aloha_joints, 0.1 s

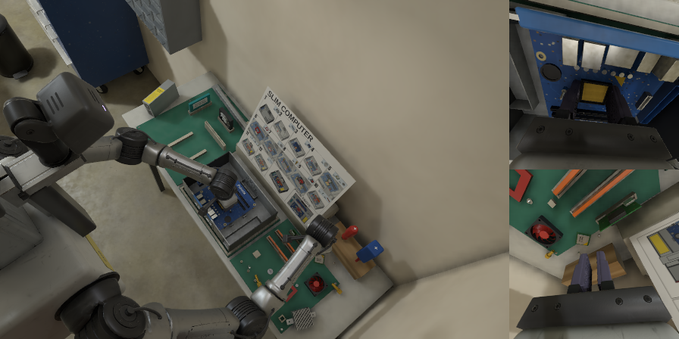R joints 35 26 -17 75 27 -97 37, 605 -370 119, 13 -7 -99, 49 87 0, 12. L joints 47 7 -74 77 47 -88 60, 481 -35 42, 0 -1 -100, 9 100 -1, 43. Torso joints 465. Base. Camera 192 -389 1254, 34 28 -90, 75 -66 8
[0.821, 0.120, -1.293, 1.341, 0.815, -1.530, 1.039, 0.46, 0.616, 0.455, -0.305, 1.314, 0.468, -1.692, 0.645, 0.13, 0.465, 0.000, 0.000, 0.000]

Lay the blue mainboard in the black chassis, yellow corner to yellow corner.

[0.817, 0.120, -1.296, 1.342, 0.812, -1.529, 1.041, 0.36, 0.616, 0.455, -0.305, 1.314, 0.468, -1.692, 0.645, 0.13, 0.465, 0.000, 0.000, 0.000]
